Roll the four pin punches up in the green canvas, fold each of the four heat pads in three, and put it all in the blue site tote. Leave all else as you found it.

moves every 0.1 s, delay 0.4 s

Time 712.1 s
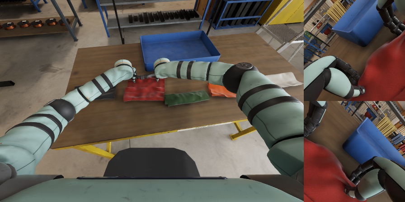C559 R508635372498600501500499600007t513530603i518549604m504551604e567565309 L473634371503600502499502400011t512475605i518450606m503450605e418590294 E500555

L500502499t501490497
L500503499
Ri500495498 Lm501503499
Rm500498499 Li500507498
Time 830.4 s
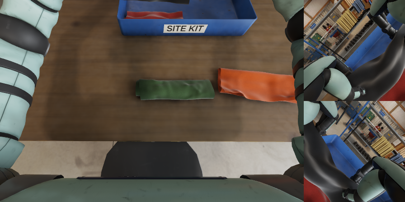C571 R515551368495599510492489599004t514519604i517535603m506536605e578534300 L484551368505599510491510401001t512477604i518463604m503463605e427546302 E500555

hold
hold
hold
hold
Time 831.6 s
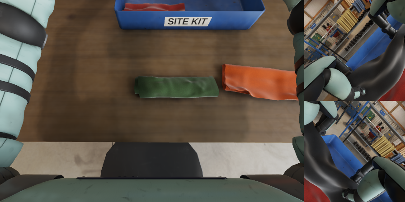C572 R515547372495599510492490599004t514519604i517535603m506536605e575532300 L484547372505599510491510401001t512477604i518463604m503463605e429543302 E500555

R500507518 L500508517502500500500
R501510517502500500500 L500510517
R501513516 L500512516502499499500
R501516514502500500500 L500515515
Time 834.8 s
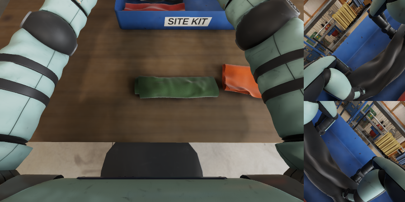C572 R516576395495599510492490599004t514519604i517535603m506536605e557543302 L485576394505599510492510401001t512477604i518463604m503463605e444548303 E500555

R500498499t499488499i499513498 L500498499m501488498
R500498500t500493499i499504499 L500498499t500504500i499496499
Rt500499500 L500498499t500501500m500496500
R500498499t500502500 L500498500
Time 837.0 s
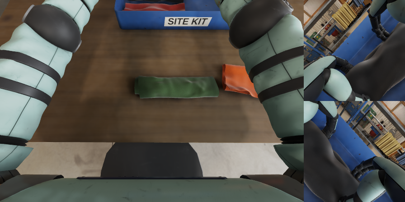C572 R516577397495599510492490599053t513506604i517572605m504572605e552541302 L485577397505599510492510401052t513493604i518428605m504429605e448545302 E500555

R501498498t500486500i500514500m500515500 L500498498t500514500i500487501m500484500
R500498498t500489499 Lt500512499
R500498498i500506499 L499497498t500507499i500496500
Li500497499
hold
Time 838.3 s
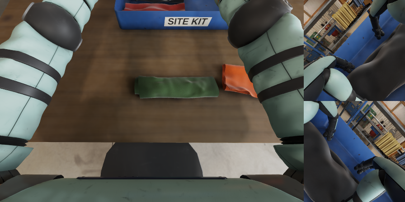C572 R516576398495599510492490599081t513492604i518588605m504587606e551541302 L485576397505599510492510401080t513509604i518412605m504412606e449544302 E500555

R500490495 L499490495
R501487495 L500486494
R501484494 L499483494
R501481492 L499481494
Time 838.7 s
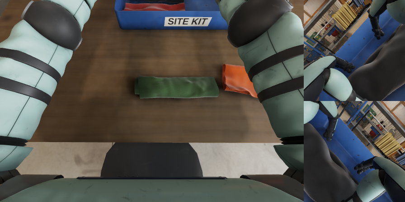C572 R516575398495599510492490599081t513492604i518588605m504587606e550540302 L485575397505599510492510401080t513509604i518412605m504412606e449543302 E500555

R500479492 L500480493
R500480491 L500480491
R500482490 L499482490
R501486490 L499486490
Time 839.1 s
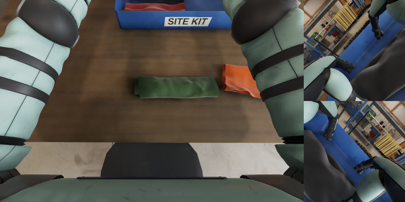C572 R516570397495599510492490599081t513492604i518588605m504587606e552538302 L485570396505599510492510401080t513509604i518412605m504412606e448541303 E500555

R501489491 L499489491
R501493494
L499497496
hold
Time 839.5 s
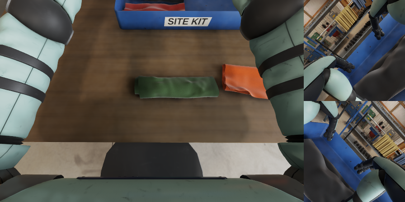C572 R516562394495599510492489599081t513492604i518588605m504587606e555536303 L485562394505599510491510401080t513509604i518412605m504412606e446540303 E500555

hold
hold
hold
R499498498 L501498498
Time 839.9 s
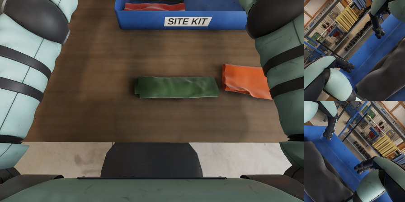C572 R516559393495599510492490599081t513492604i518588605m504587606e557535303 L484560392505599510492510401080t513509604i518412605m504412606e444540303 E500555

L501498499
R500499498
hold
hold
hold
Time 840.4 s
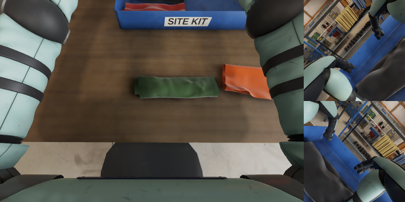C572 R515559393495599510492490599081t513492604i518588605m504587606e557535303 L485559392505599510492510401080t513509604i518412605m504412606e444540303 E500555

R501499498501500500500t500509501i500493501m500495500 L499500498501500500500t500491501i500505501m500505500
R501500498502500500500t500515501i500488501m500490500 L499501499502500500500t500485501i500511501m500510500
R501502499502500500500t500514501i500487501m500489500e502501500 L498502500503500500500t500486501i500512501m500511500
R501503499503500500500t500512500i500490500m500489500 L498503501503500500500t500489500i500510500m500511500
R501503500503500500500t500512500i500491500m500488500 L498504501503500499500t500489500i500509500m500512500
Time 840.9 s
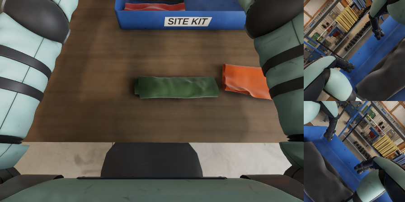C572 R515560393495599510492489599081t513492604i517588605m504587606e557535303 L485559393505599510492510401080t513509604i518412605m504412606e445539303 E500555

R501503500503500501500t500513500i500491500m500488500 L498503501503500499500t500487500i500509500m500512500e498501500
R500504499t500513500i500491500m500488500 L498504501503500500500t500488500i500509500m500512500
R500504499502500500500t500511500i500489500m500488500 L499504500t500490500i500509500m500512500
R501504499503500500500t500510500i500487500m500487500 L499504500502500500500t500490500i500512500m500513500
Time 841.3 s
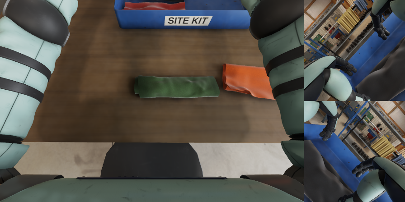C572 R516561393495599514492486599054t513507605i517573606m504575606e559536302 L484561394505599514492514401055t513493605i518426606m504425606e443541303 E500555

R501504500t500509500i500486500m500488500 L499504501503500500500t500490500i500515500m500513500
R501504500502500500500t501507498i500493498m500497499 L498504501t500496499i500506499m500502499
R501504500502500500500t500501499i500496499m500498499 L498504500502500499500t501486495i499512496m500505497
R501504500502500501500t500503499i500495499m500498499 L499504500t500497500i500504499m500503500
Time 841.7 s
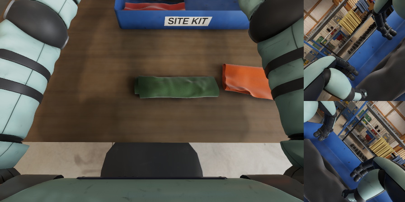C572 R516563395495598518492482598027t513521605i517561606m504560606e561538302 L484564395505598517492518402029t513480605i518437606m504439606e441543303 E500555

R500504499t501512496i500489497m500493498 L500504500502500500500t501491497i500509498m500505499
R500504500501500500500t500499500i500499500m500499500 L500504500t502485494i500512496m500507498
R501504500502500500500t500501500i500499500m500499500 L499504500501500500500t500503501i500498501m500500501
R501504500t501508497i500495498m500498499 L499504500501500500500t500499500i500499500m500501500
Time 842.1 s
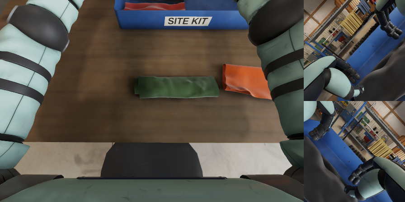C572 R516566396495598520493479598011t513528604i517551605m504553605e562540302 L483566397506598521492521403007t513469603i517450604m504448604e440545303 E500555

R500504500501500500500t500498500i500501500m500501500 L500505500501500500500t500508503i500495502m500497502
R500504499t501506498i500496498m500498499 L500504499i500497501
R500503499501500500500t499494503i500505502m500501502 L499503498501500500500
R500502499 L500502498
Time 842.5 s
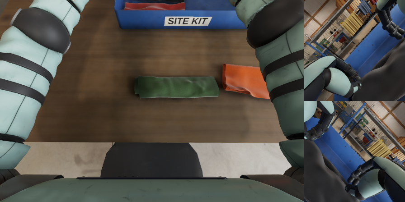C572 R517568397494597523493477597004t513531603i517547605m504550604e562541302 L483569398506597522492523403000t513464602i518454604m504452604e440546303 E500555

L500500499
R500499498 L500499498
hold
hold
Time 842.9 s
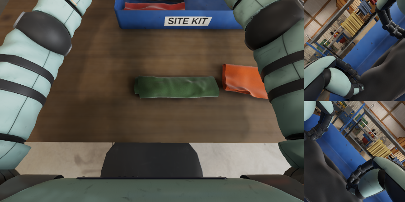C572 R517571397494597524493476597002t513533603i518546604m504549605e562543302 L483571398506597524492524403007t513470604i518451605m504451605e440548302 E500555

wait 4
R501500498 L500500498
R500502498 L499502498
R500503497 L499503498
R500504497 L500504498
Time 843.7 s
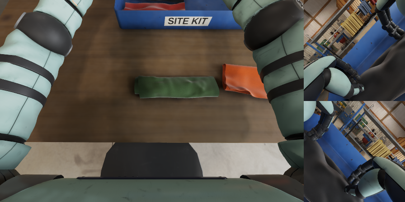C572 R517571398494597524493476597007t512529605i518549606m504549606e562543302 L483571399506597524492524403007t513471604i518451605m504450605e440548302 E500555

R501504498 L500504497
R500504498 L500504497
R500504498 L500503498
R500503498 L500503498
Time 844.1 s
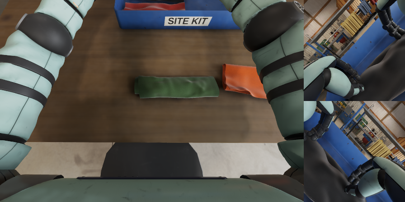C572 R517573397494597524493476597007t512529605i518549606m504549606e562544302 L483573399506597524492524403007t513471604i518451605m504450605e440549302 E500555

R500502497 L499502497
R500502497 L499502497
R501501498 L500501498
R501501498 L500501498
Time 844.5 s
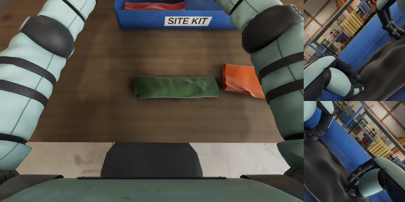C572 R517575398494597524493476597007t512529605i518549606m504549606e562545302 L483576399506597524492524403007t513471604i518451605m504450605e440550302 E500555

hold
R500499498
Lt499501500
Rt500499500
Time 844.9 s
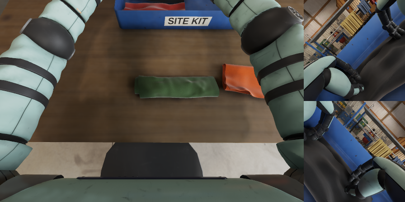C572 R517577398494597524493476597007t512529605i518549606m504549606e562546302 L483577399506597524492524403007t513471604i518451605m504450605e440551302 E500555

hold
Lt499502501
hold
hold
Rt501498500
R500499499
Lt499503501
Rt500499500
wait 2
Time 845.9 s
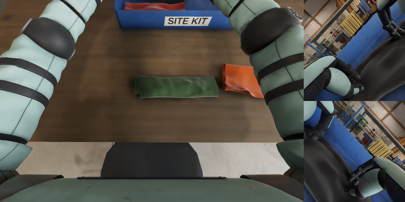C572 R517577398494597524493476597007t513529605i518549606m504549606e562546302 L483577399506597524492524403007t513470604i518451605m504450605e440551302 E500555

hold
R500492499500501502500 L499493498500499498500t499503500
R500483500500502503500 L499484497500498497500
R500473498 L500474496500499497500t500501500
R500467495499501501500t500501500 L501467494499500498500t501499500
R501466492498500501500 L501466491498500500500
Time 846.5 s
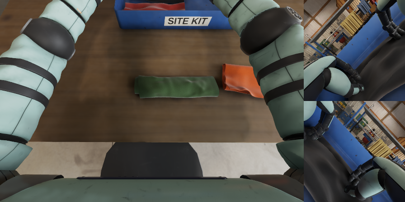C572 R517577398494597524493476597008t513529604i518549606m504549606e562546302 L483577399506597524492524403007t513471605i518451605m504450605e440551302 E500555

R502469489497499500500 L501468489497500501500
R502472484496500499500 L502472485497500500500
R503475479496500499500e510488499 L503474479497500500500e494491500
R503477473496500500500e516491498 L502478473496500500500
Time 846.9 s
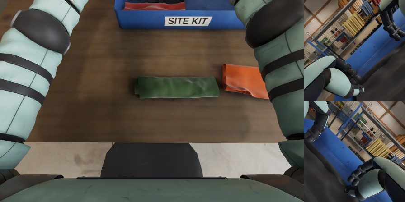C572 R517565397492597523496477597008t513529604i518549606m504549606e561541302 L483566397509597522494523403009t512472605i518450605m504450605e440547302 E500555

R503479469496500500500e518494497 L502480469496501500500
R503484469496499500500 L503485469496501501500
R502488469496499500500 L503488469495500501500
R502491469496500500500 L503490469495500500500
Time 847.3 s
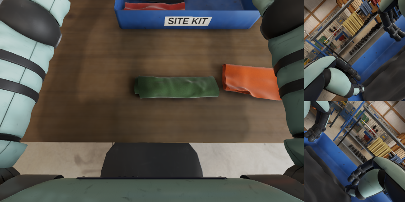C572 R518554390492598518495482598007t513529604i518549606m504549606e565536302 L484554390509598518494519402008t513471605i518450605m504450605e438542303 E500555

R503492469496500500500 L502492469496500500500
R502494471496500500500 L502494471496500500500
R502496475496500499500 L502496474
R501498480 L501497480497500500500
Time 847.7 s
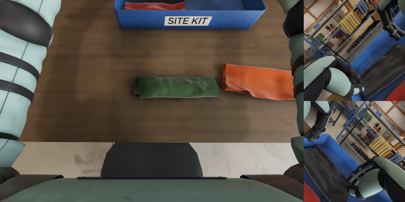C572 R519548377492599513494487599007t513529604i518549606m504549606e575534300 L485548377508599513494513401008t513471605i518450605m504450605e433543303 E500555

R500499485497499500500 L501499486
R501499492 L501499492
hold
hold
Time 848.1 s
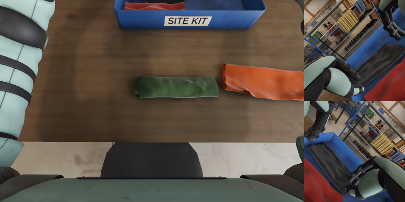C572 R520546365493599509494491599007t513529604i518549606m504549606e581532299 L486546365508599509494510401008t513471605i518450605m504450605e429544302 E500555

hold
hold
R499498499
hold
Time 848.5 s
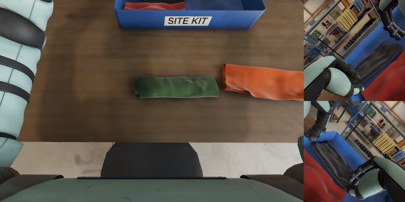C572 R520546362492599506494493600007t513529604i518549606m504549606e583532298 L486546363508599507494508401008t513471605i518450605m504450605e428544302 E500555

R499498499
hold
hold
hold
R500499499 L500499499
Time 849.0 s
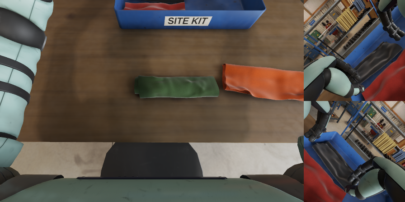C572 R520546363492600506494493600007t513529604i518549606m504549606e583532298 L486546363508599507494508400008t513471605i518450605m504450605e428544302 E500555

Re499499499 L500500499e501498498
R500500498e499497498 Le500496496
R500499498e498497497 Le501496495
Re497497497 Le502496494
Re497495495 Le501494493
R500500499e497494495 Le501493492
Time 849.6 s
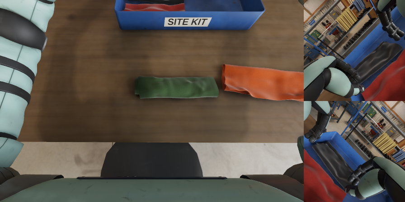C572 R520547363492600506494493600007t513529604i518549606m504549606e583532298 L486548363508599507494508400008t513471605i518450605m504450605e428545302 E500555

Re497494494 L500501498e502492491
Re496492493 Le502490490
Re496491493 Le502489490
Re496491493 Le502488490
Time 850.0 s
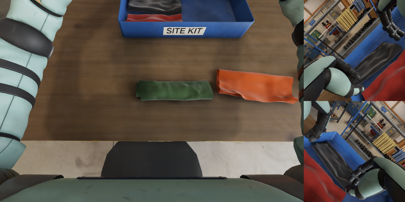C570 R520554367492600506494493600007t513529604i518549606m504549606e583537300 L486555367508599507494508400008t513471605i518450605m504450605e428549303 E500555

Re495490493 Le503488490
Re495489492 Le503487490
Re495490492 L499499499e503486490
Re494489492 Le504486490
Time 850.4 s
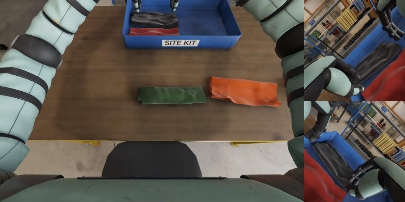C567 R520565373492600506494493600007t513529604i518549606m504549606e582543303 L486565373508599507494508400008t513471605i518450605m504450605e428555305 E500555

Re494488492 Le504485490
Re494488493 L500499498e504485491
Re494489493 Le505486492
Re493490494 Le505486492
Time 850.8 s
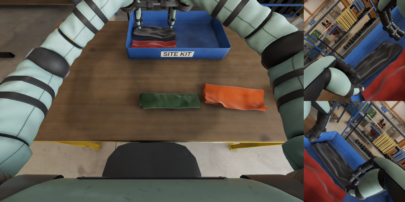C564 R520577379492600506494493600007t513529604i518549606m504549606e581549305 L486577379508599507494507400008t513471605i518450605m504450605e428561306 E500555

R500498499e493489494 Le505485492
Re493489494 Le505485493
R500497498e494490495 L500498498e505487494
Re494492496 L499497498e505489495
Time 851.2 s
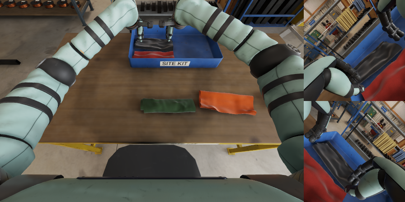C562 R520588384492600506494493600007t513529604i518549606m504549606e579555307 L486588384508599507494507400008t513471605i518450605m504450605e429565307 E500555

Re495493497 Le505490496
Re495494498 Le505492497
hold
R500497499e497497499 L500497499e503495499
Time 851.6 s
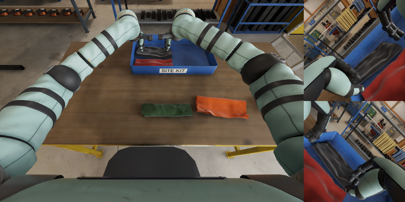C560 R520597388492600506494493600007t513529604i518549606m504549606e577559308 L486597388508599507494507400008t513471605i518450605m504450605e431568308 E500555

hold
hold
hold
hold
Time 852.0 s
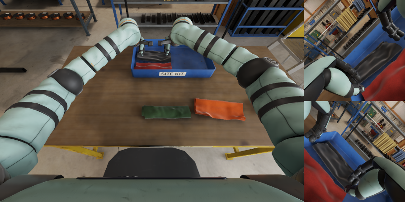C559 R520601389492600506494493600007t513529604i518549606m504549606e575560308 L486601389508599507494507400008t513471605i518450605m504450605e432569308 E500555

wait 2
B495495499
B484485498
B473476498
B467471497
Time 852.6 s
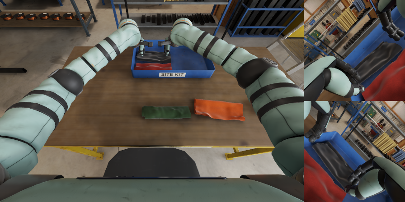C559 R520601390492600506494493600007t513529604i518549606m504549606e575560308 L486602390508599507494508400008t513471605i518450605m504450605e432569308 E500555

B467470496
B473475497
R496501503 L496502504499500500500 B483485498
hold
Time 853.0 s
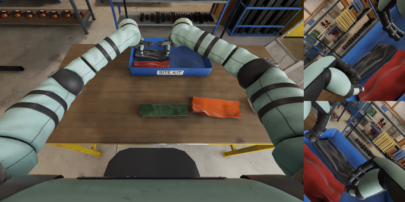C559 R521602388493600506494494600007t513529604i518549606m504549606e578560305 L487602388509599506494507400008t513471605i518450605m504450605e434569305 E500555

hold
hold
hold
hold
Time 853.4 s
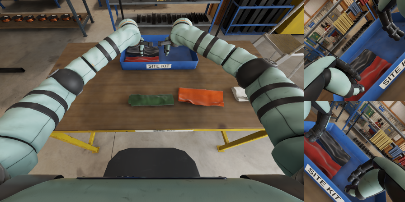C558 R519600391491599507494493600007t513529604i518549606m504549606e572561311 L485600391507599508493508401008t513471605i518450605m504450605e429569311 E500555

hold
hold
hold
hold
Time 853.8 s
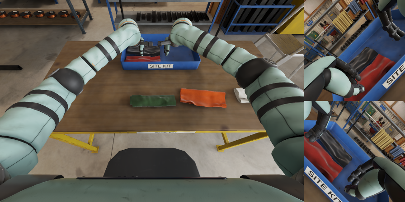C559 R520602389493600506494494600007t513529604i518549606m504549606e577560306 L487602389508599506493507400008t513471605i518450605m504450605e433569306 E500555

hold
Li500498501
Lt499508501i499490502m500504497
Lt500521502i498476502m501514481
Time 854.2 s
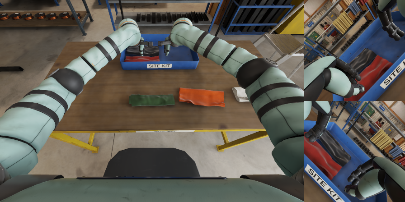C559 R520601390492599506494493600007t513529604i518549606m504549606e575560309 L486601390508599507493507400008t513471605i518450605m504450605e432569308 E500555

Lt500533500i497467499m501515466
Lt501532497i496470496m501508466
Lt500522496m501500475
Lt500511497
